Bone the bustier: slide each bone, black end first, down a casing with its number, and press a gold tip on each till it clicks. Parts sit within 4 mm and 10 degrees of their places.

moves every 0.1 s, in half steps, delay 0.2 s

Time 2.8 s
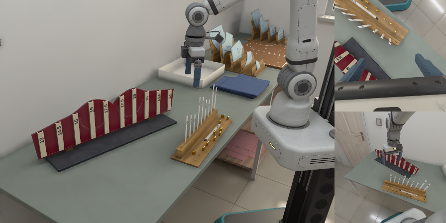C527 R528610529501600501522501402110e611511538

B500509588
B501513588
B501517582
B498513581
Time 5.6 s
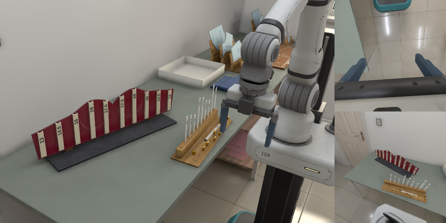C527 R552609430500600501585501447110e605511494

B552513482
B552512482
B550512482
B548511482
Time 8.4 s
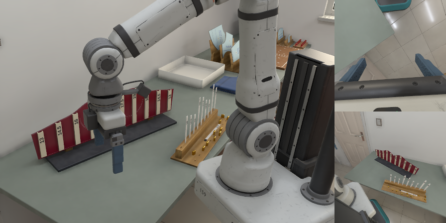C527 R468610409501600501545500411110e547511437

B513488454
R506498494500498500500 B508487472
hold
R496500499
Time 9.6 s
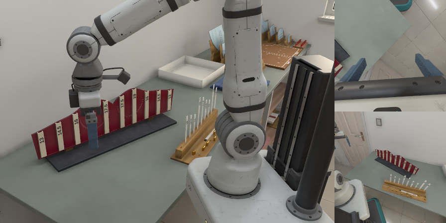C527 R457610431501600500528500404106e539511439

R560522598500480500460
R560522600502478501460
R560522600502478501460
R560524600503478499461
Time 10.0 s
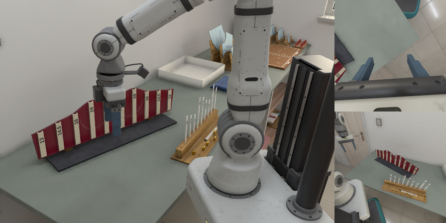C527 R468614450501600499541499409070e548510441

R560524600503478499500
R560524600503478499500
R560522600502478501500
R560522600502478501500
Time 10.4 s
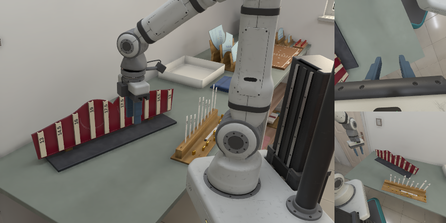C527 R481619470500600499555499417034e552510440

R560524600503478499500
R560524600503478499500
R559524602503478499500
R561524603503478499500
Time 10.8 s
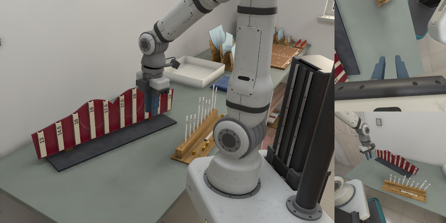C527 R494624491500600499568500427022e549510443

R559524602503478499500
R560522600503478499500
R560524598501478498500
R555522594501480498500
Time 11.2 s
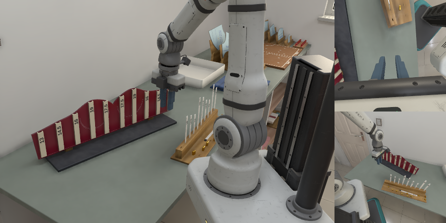C527 R506629512500600499579500438022e544511452

R549520583503482499500
R534514559503486499500
R519508535
R507502515
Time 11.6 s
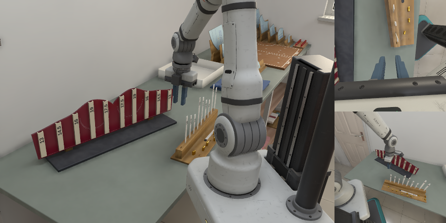C527 R518634530500600499587500451022e542514466

R502500505
hold
hold
R512520491500498500500
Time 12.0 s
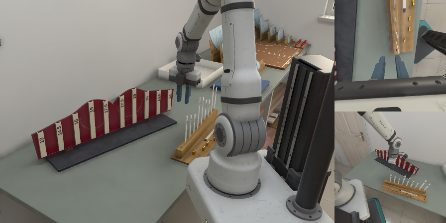C527 R520635535500600500588500453022e542515470

R526540482
R528548480
R520548486
R512546491
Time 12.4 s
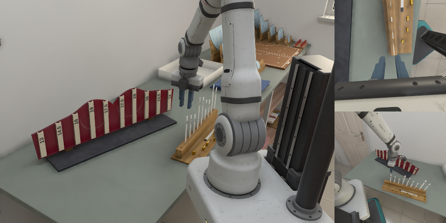C527 R524640533500600500589500454022e542515471

R505542498
R501540498
R500536500
R500522500
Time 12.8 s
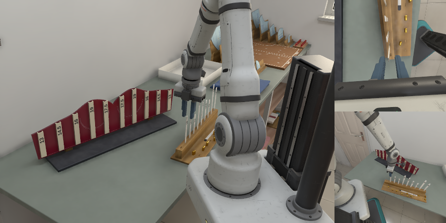C527 R526650531500600500589500454022e542517476

hold
hold
R500498500500500500478
hold
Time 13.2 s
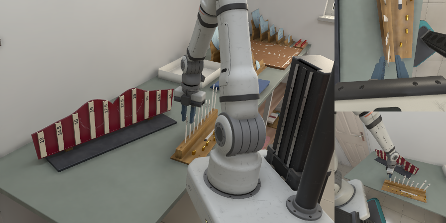C527 R526654531500600500589500454022e540519481

hold
hold
hold
hold
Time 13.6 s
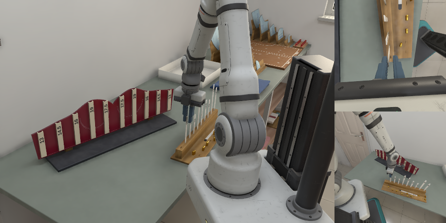C527 R526654531500600500589500454007e540519480

hold
hold
R500474500
R500444500
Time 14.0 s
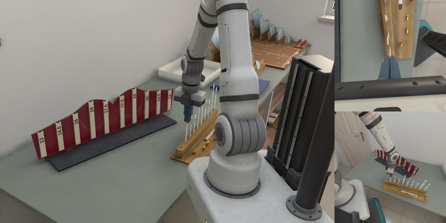C527 R526654531500600500589500454001e540519480

R498418499
R491408497
R462414495500504500500
R431430490500508500500
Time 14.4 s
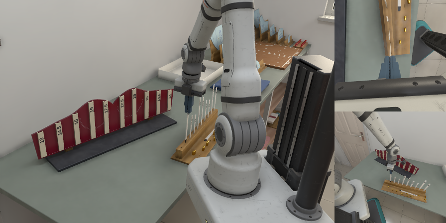C527 R526641531500600500589500454001e543516472

R405452485500508500500
R393466485500510500500
R389472484499510502500
R389474484497510501500
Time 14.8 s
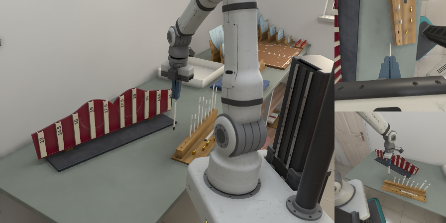C527 R510627529501600501586500450001e542513462

R390474482497510501500
R387474483499512502500
R387474483499512502500
R387474483499510502500
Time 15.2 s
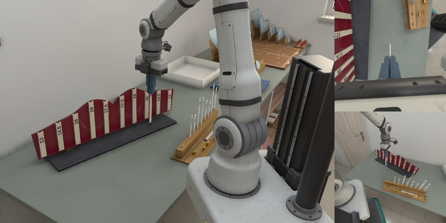C527 R487621525501600500582499443001e535514463

R389474484499510502500
R390474482500510500500
R390474482500510500500
R389474484499510502500
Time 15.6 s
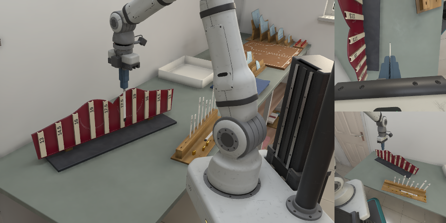C527 R463616522500600500577500437001e526517465

R388474485499512502500
R391476491499512502500
R399484502500510500500
R412492515500510500500
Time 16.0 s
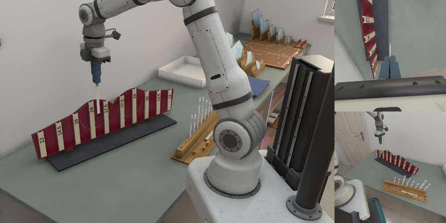C527 R440610519501600500572500430001e513522468

R431500526499508502500
R452504527499506502500
R476502519
hold
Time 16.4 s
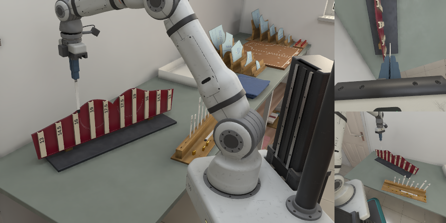C527 R422609522501600500567500426001e500531473

R500500500
hold
R499502502
R495504509
